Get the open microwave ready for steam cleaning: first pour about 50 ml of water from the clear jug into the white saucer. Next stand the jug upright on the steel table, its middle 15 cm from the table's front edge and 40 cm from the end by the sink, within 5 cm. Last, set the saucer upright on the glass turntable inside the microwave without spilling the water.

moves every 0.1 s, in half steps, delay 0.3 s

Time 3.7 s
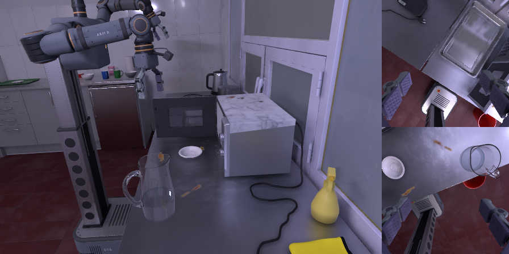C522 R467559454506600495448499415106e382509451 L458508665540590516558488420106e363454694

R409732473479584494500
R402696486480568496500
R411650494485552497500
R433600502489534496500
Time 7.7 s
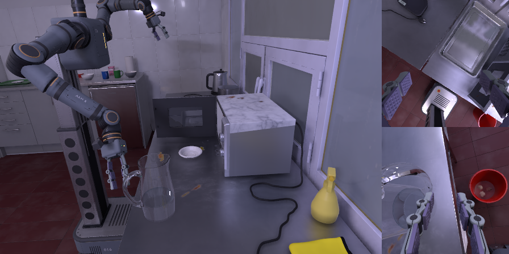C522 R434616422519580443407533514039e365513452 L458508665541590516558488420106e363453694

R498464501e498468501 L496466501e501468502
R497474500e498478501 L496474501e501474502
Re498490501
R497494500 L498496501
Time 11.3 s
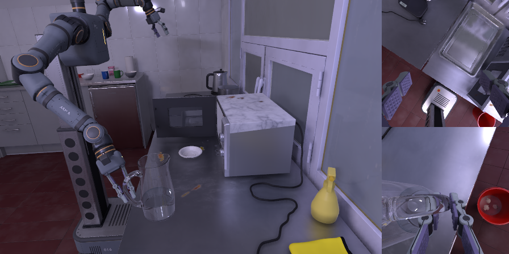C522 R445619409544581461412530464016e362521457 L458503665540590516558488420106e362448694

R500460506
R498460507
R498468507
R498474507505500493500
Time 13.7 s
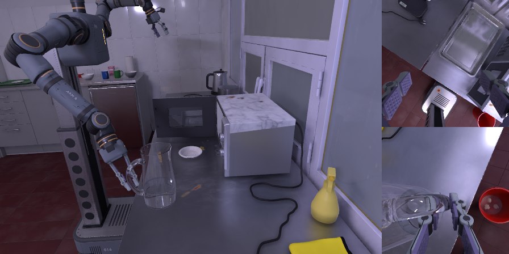C522 R449611418545581462414528457016e368505451 L458503664540590516558488420106e363449694

R558458606479468515500
R555458595477470517500
R554458588475470516500
R553458581472472516500
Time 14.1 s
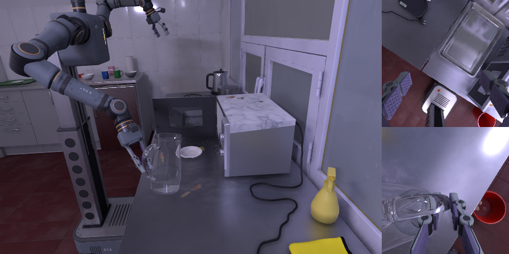C522 R458605436539582458420508441016e365518455 L458503665540590516558488420106e362449694

R550460578470474515500
R548462575469474516500
R545464575469476516500
R544468573466476516500
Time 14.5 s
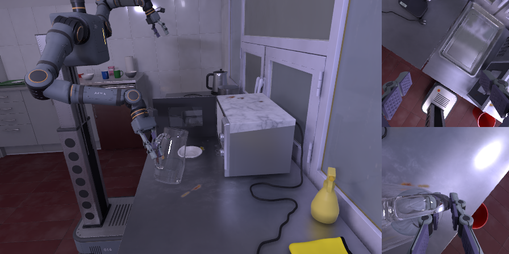C522 R466600449536578449431486429015e366540469 L458503665540590516558488420106e362448694

R540472571466478516500
R538478573466478513500
R534482571468480512500
R531486568469482510500
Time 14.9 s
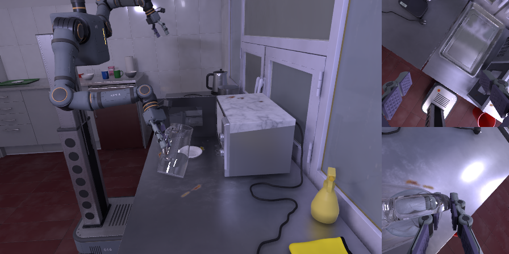C522 R474597460534570437443461427015e373557490 L458503665540590516558488420106e362448694

R527488563472484510500
R522492557474484509500
R517494551477486507500
R515496545478488505500
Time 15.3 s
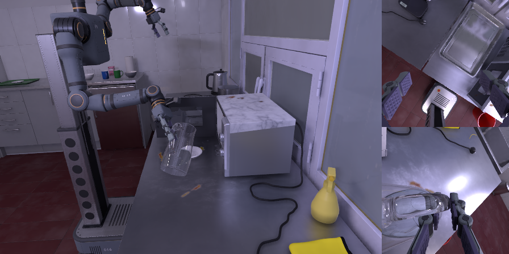C522 R480596471536558427455442432015e378563510 L458503665540590516558488420106e362449694

R512496542481490506500
R510496536484492506500
R506498532488494505500
R504496526491494502500
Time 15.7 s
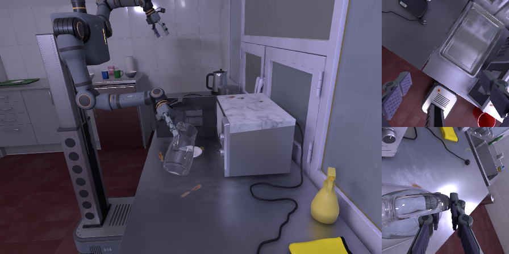C522 R483596478538549422462431438015e380564522 L458503665540590516558488420106e362449694

R500494518
R499492511497498500500
hold
hold
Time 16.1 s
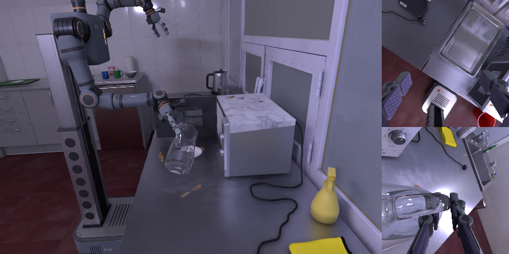C522 R485597483540545420465426442015e380564526 L458503665540590516558488420106e362449694

hold
hold
hold
hold
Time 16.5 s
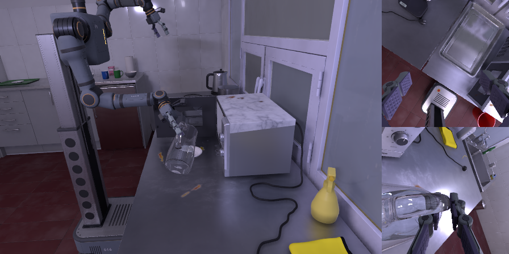C522 R485597483540545420466426442015e381564527 L458503665540590516558488420106e362449694

R494490500
hold
hold
hold
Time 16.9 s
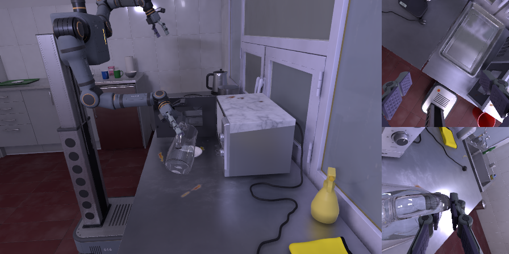C522 R485597483540545420466426442015e381564527 L458503665540590516558488420106e362449694

hold
hold
hold
hold
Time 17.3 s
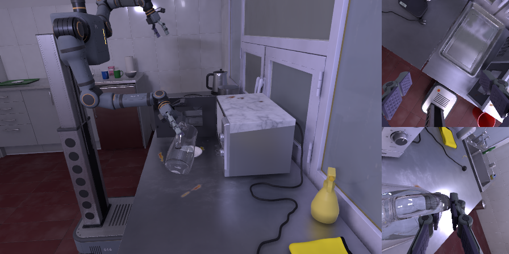C522 R485597483540545420466426442015e380564527 L458503665540590516558488420106e362449694

hold
hold
hold
R497494505496500501500
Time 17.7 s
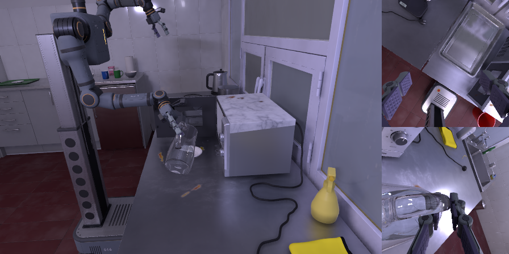C522 R485597483540545420466426442015e380564527 L458503665540590516558488420106e362449694

R498494510494498502500
R499496511491498502500
R500494513493498504500
R499494511493498504500
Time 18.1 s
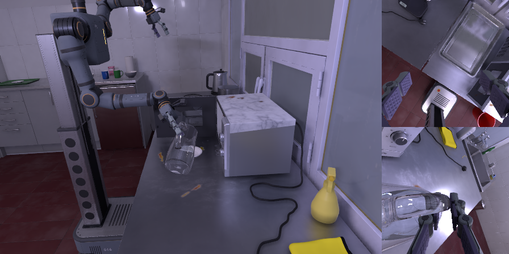C522 R485597483540543419467425443015e381564527 L458503665540590516558488420106e362449694

R499496511493498504500
hold
R495494504497500503500
R496492501
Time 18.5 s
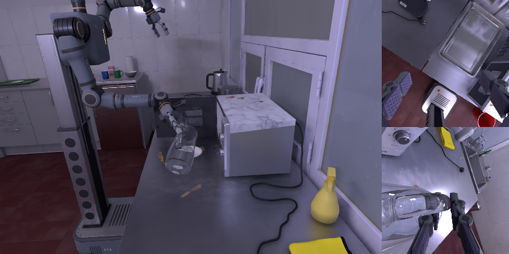C522 R485598485540541418469422446015e382564529 L458503665540590516558488420106e362449694

R496492501497500503500
hold
hold
R497490503498500501500
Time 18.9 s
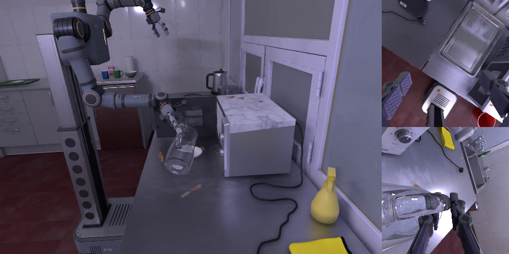C522 R485598485539541417470421447015e382564530 L458503665540590516558488420106e362449694

hold
hold
R496492501
R496492501497500500500
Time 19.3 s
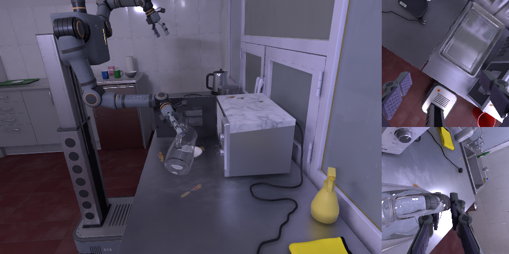C522 R486598485539540417471420448015e382564530 L458503665540590516558488420106e362449694

hold
hold
R495492504498500501500
R497494505496500501500
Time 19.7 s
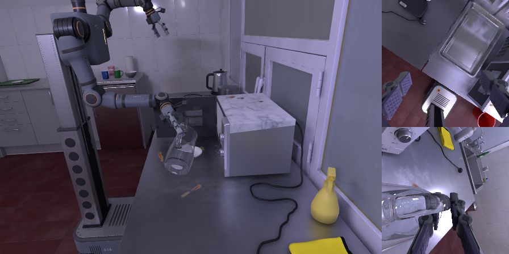C522 R486598485539540417471419448015e382564530 L458503665540590516558488420106e362449694

hold
R497494505
hold
hold
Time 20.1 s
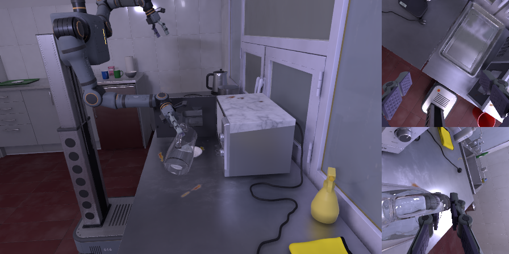C522 R486598485538539416472419449015e383564530 L458503665540590516558488420106e362449694

hold
hold
hold
hold
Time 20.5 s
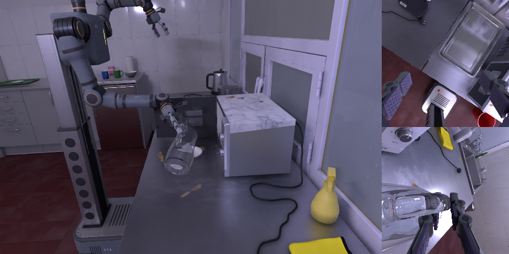C522 R486598486538539416472419449015e383564531 L458503665540590516558488420106e362449694

R498492504496500501500
R498494507494500502500
hold
hold
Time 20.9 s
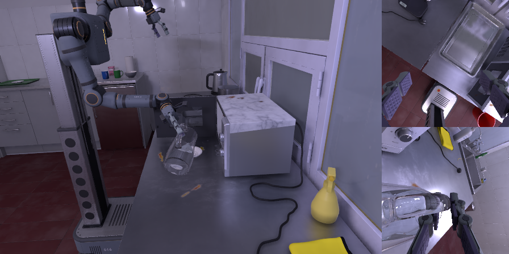C522 R486598486538539416472418450015e383563531 L458503665540590516558488420106e362449694

hold
hold
hold
hold
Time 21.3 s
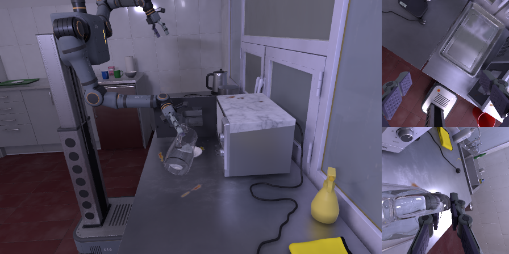C522 R486599486538538416473417451015e383563531 L458503665540590516558488420106e362449694

hold
hold
hold
R496490498500500497500
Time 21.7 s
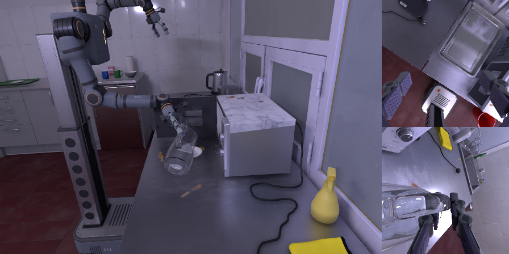C522 R486599486538538416473417451015e383563531 L458503665540590516558488420106e362449694

R495488494503500497500
R492486488509500495500
R491484484512500495500
R491484484512500495500
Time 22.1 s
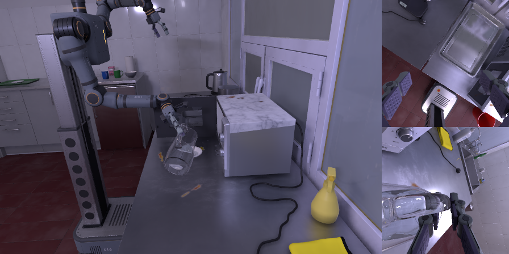C522 R486599486538538416472418450015e383563531 L458503665540590516558488420106e362449694

R492486488507500496500
R493488495
hold
hold
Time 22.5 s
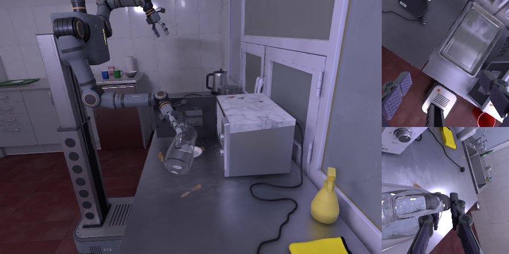C522 R485597483539544419471423444015e381564528 L458503665540590516558488420106e362449694

hold
hold
R496492501502500499500
hold
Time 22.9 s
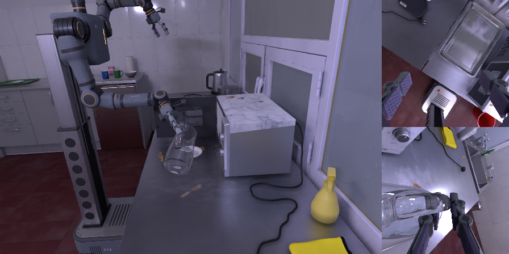C522 R485597483539544419471423444015e381564527 L458503665540590516558488420106e362449694

hold
hold
hold
hold
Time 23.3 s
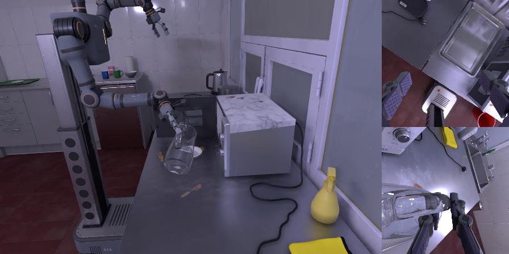C522 R485597483539545420470424443015e381564527 L458503665540590516558488420106e362449694

hold
hold
hold
hold
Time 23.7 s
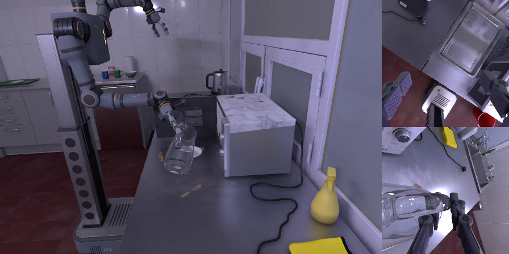C522 R485597483539545420470424443015e381564527 L458503665540590516558488420106e362449694

hold
hold
R497494505496500501500
R499494508491500502500
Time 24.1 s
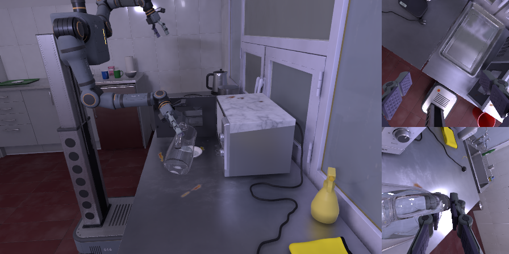C522 R485597483539545420470424443015e381564527 L458503665540590516558488420106e362449694

R500496513488500502500
R500496516490500503500
R497498515491500502500
R498498513493500504500
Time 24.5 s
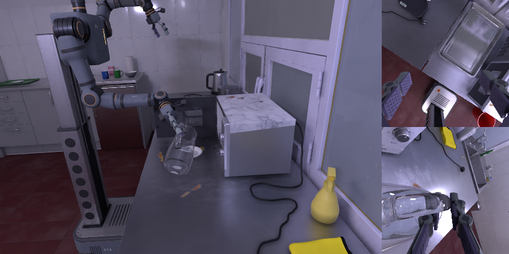C522 R485597484539542418471421446015e382564528 L458503665540590516558488420106e362449694

R498496510491500502500
R498496510
R498494507494500500500
hold
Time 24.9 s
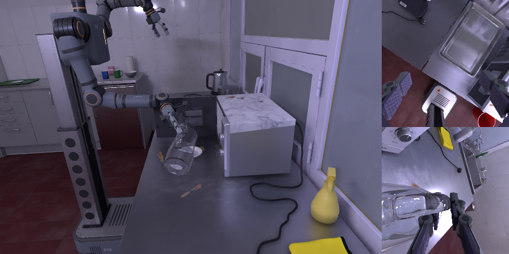C522 R486598486538539416472418450015e383563531 L458503665540590516558488420106e362449694

R497492503
R497492503498500501500
hold
hold
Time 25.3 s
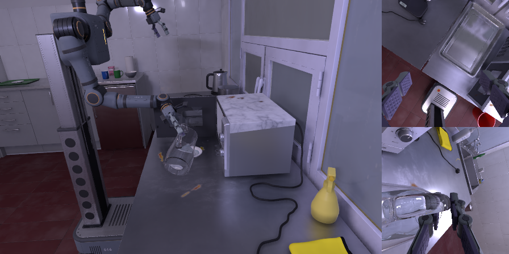C522 R486599486538537415472417451015e384563531 L458503665540590516558488420106e362449694

hold
hold
hold
hold
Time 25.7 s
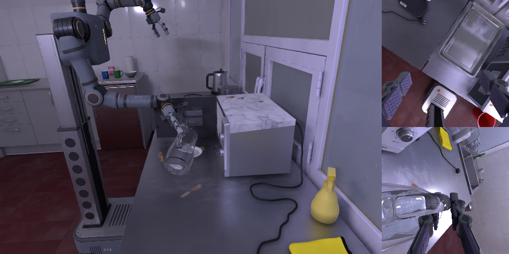C522 R486599486538537415473417451015e384563532 L458503665540590516558488420106e362449694

R493492498502500499500
R492490494503500497500
R492486488509500495500
R491482484512500495500
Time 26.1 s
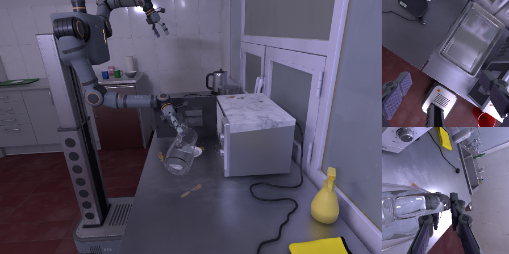C522 R486599486538537415473417451015e384563531 L458503665540590516558488420106e362449694

R493482485512500495500
R492484488509500495500
R494488492
hold
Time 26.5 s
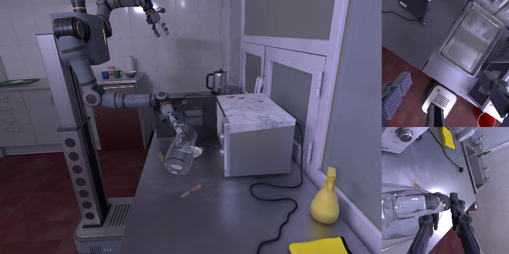C522 R485597484539543419471422445015e382564529 L458503665540590516558488420106e362449694

hold
hold
hold
hold
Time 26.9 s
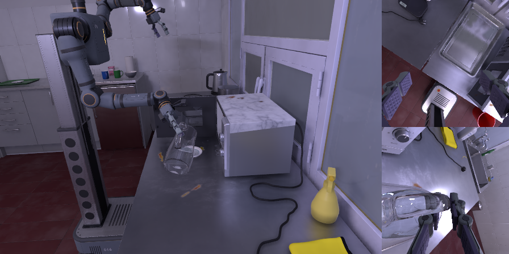C522 R485597483539544419470423443015e381564527 L458503665540590516558488420106e362449694

R497492503500500500500
hold
hold
hold
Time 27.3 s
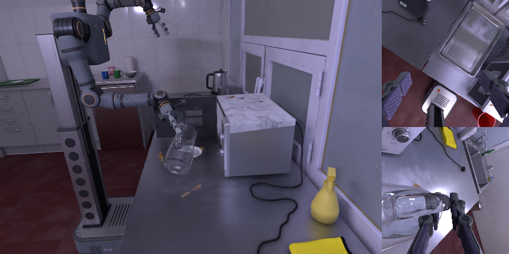C522 R485597483539544419470423443015e381564527 L458503665540590516558488420106e362449694

hold
hold
hold
hold
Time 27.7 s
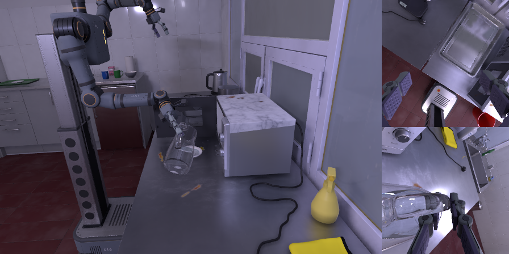C522 R485597483539545419471423443015e381564527 L458503665540590516558488420106e362449694

hold
hold
R493490498504502499500
R489488491509506498500
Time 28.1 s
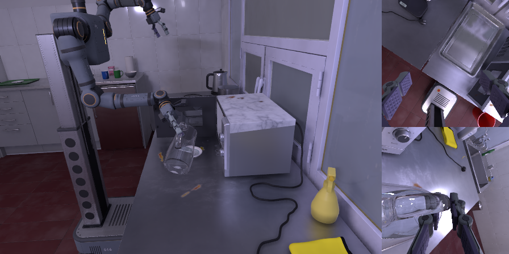C522 R485597483539545419471423443015e381564527 L458503665540590516558488420106e362449694

R482484479516512494500
R474484467521516490500
R467482455528522487500
R462484446531526484500
